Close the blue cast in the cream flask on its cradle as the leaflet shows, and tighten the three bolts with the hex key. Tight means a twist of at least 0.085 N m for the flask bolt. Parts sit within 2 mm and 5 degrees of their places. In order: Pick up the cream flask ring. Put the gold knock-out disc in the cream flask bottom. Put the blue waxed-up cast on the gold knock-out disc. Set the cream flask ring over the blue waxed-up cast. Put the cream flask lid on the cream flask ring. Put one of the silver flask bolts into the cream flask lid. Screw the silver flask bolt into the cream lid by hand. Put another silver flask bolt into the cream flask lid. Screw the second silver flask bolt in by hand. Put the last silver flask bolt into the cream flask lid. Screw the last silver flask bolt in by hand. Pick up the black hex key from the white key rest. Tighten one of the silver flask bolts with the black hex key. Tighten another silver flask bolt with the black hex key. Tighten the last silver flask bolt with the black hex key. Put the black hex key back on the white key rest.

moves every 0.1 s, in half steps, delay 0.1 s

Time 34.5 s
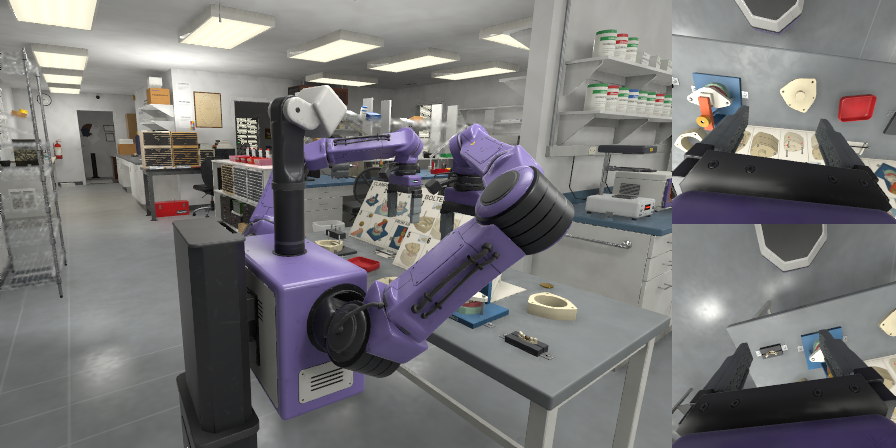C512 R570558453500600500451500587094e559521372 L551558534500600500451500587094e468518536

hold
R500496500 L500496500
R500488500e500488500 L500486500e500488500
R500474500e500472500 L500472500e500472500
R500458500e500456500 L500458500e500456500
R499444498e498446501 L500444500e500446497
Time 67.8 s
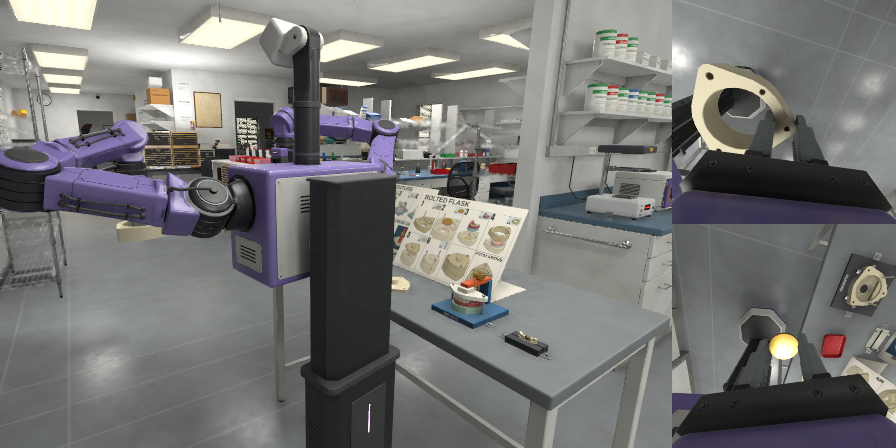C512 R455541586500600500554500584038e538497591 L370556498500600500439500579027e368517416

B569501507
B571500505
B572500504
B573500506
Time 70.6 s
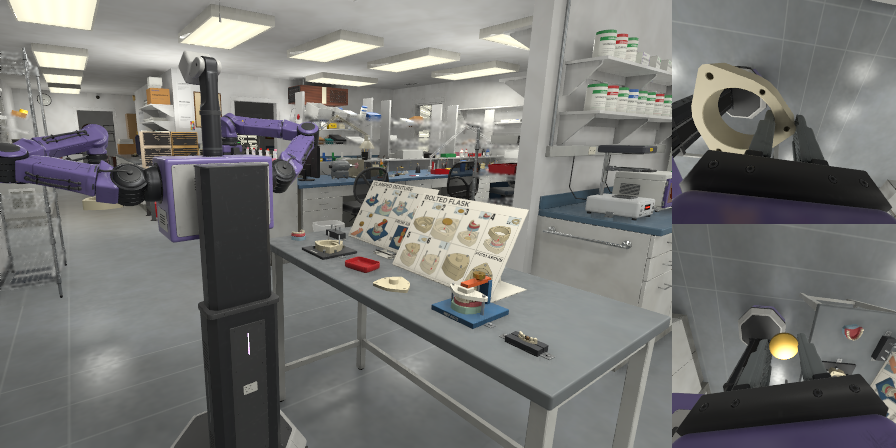C512 R392541672500600500565500576038e474497664 L295556597500600500451500587027e281517515

R503500500 B510499427
L501498502 B511499424
B511499421
B511499419
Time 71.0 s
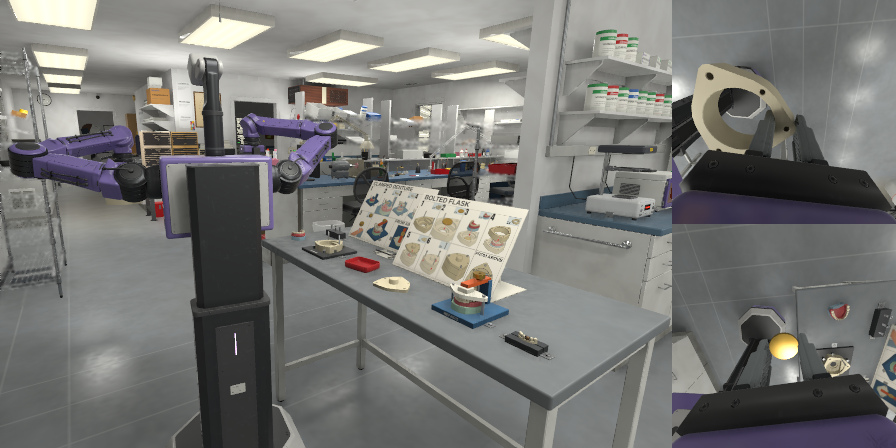C512 R415541677500600500580500560038e494497652 L304556624500600500470500595027e273517547

B511499416
B511499415
B511499415
B512499416
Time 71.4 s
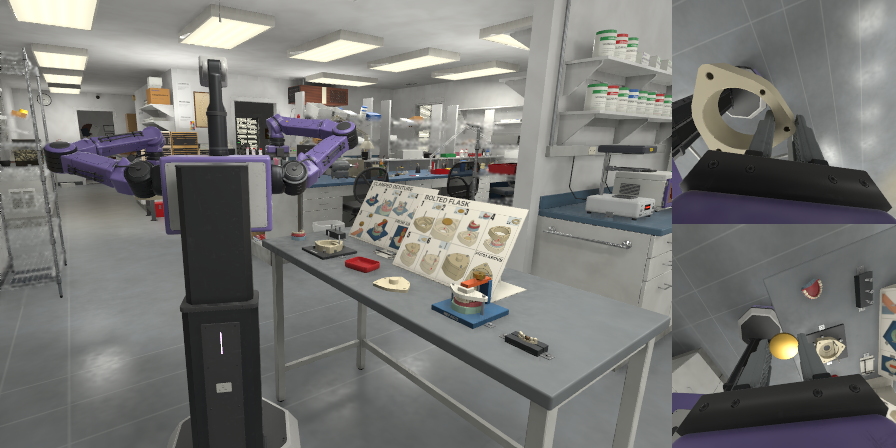C512 R442541676500600500592500539038e513497632 L321556652500600500495500600027e273517585

L502498499 B512499418
B511499420
B510499422
B510499426
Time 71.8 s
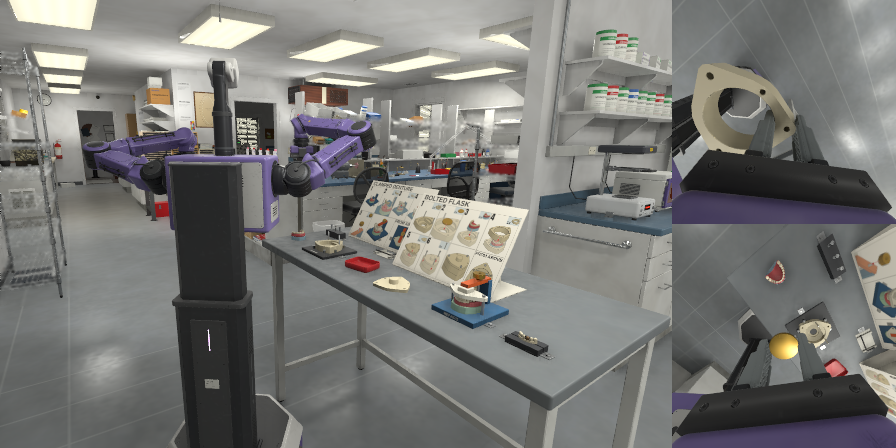C512 R468541669500600500599500515038e526497609 L345556676500600500519500598027e282517622

B510499431
B509499436
B508499441
B507499447
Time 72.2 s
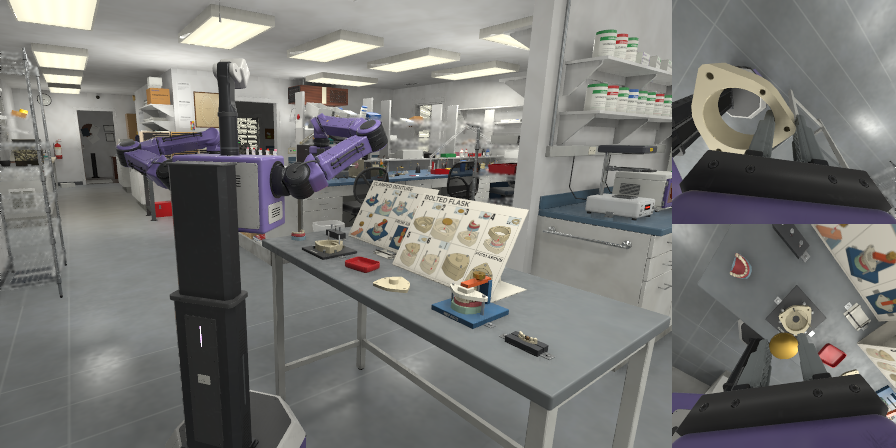C512 R488541658500600500600500494038e532497587 L370556690500600500540500592027e297517651

L498498497 B506499453
B505499460
B504499468
B503500476
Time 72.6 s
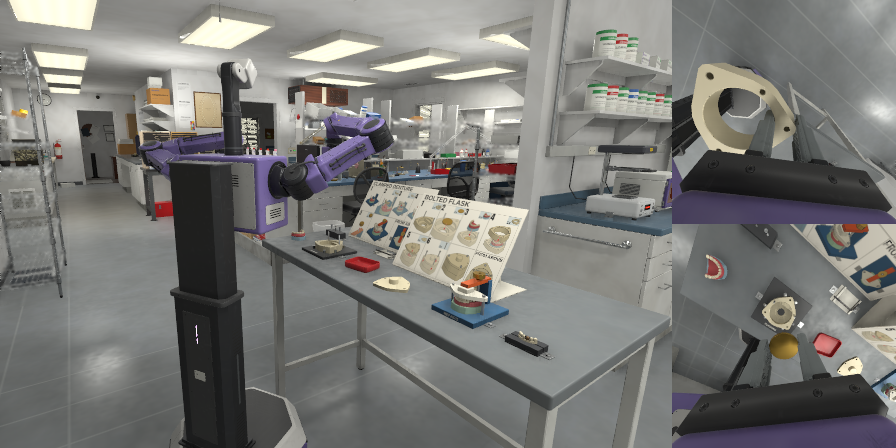C512 R501541648500600500598500480038e534497571 L388556697500600500552500585027e310517669

R497500502 L497500500 B502500483
L496498498 B502500490
L496498498
hold
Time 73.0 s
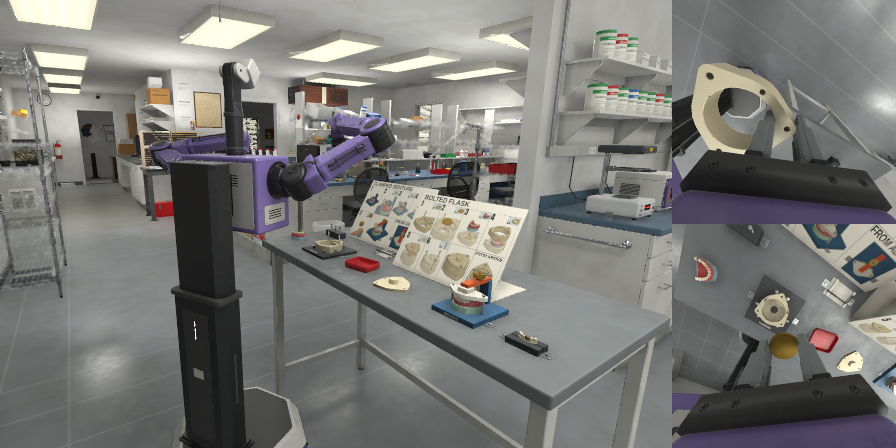C512 R505541644500600500597500474038e534497566 L395556698500600500557500582027e316517675

hold
R499498498
hold
hold
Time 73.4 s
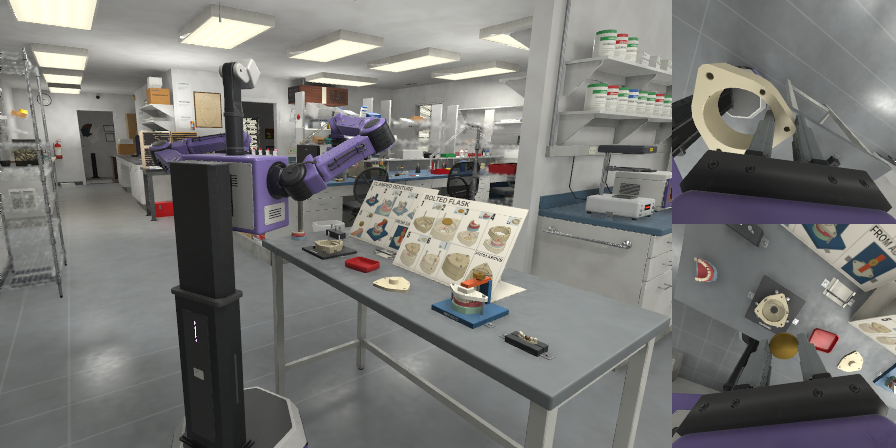C512 R505541644500600500597500474038e534497566 L395556698500600500557500582027e315517675

R497518500500508500500
R492542499500518500500
R484574499500534500500
R480598500500544500500
